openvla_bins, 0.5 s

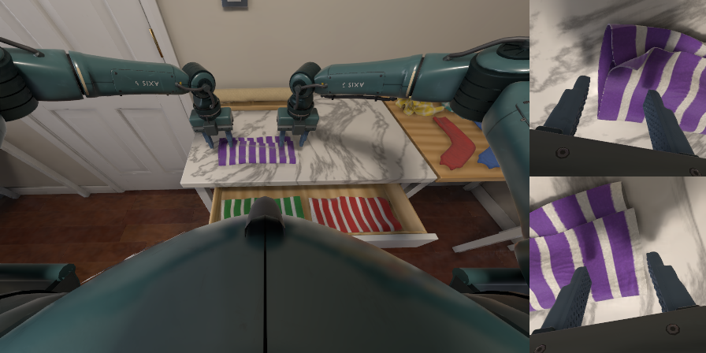R 89 -114 588, -3 52 85, 100 -1 4, 56. L -145 -109 584, 4 54 84, 100 -6 -1, 54. Base. Head 0 54. Camera 1300, 0 -58 -81

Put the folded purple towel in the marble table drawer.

131 126 128 116 126 128 129 126 126 128 122 130 128 125 128 128 128 128 128
